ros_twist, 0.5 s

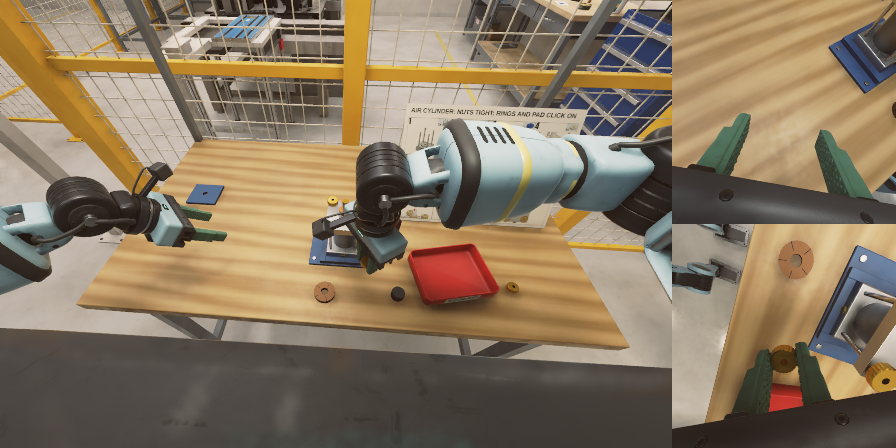R 381 -42 134, 0 0 -100, 84 53 -1, 24. L 455 295 125, 45 -45 -77, -71 -71 0, 64. Base. Camera 134 4 557, 62 3 -78, 6 -100 0

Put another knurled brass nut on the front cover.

right_twist: {linear: {x: 0.123, y: 0.109, z: 0.135}, angular: {x: 0.00, y: 0.01, z: 1.81}}
right_gripper: {position: 0.000}
left_twist: {linear: {x: 0.000, y: 0.000, z: 0.000}, angular: {x: 0.00, y: 0.00, z: 0.00}}
left_gripper: {position: 0.064}
cmd_vel: {linear: {x: 0.000, y: 0.000}, angular: {z: 0.000}}
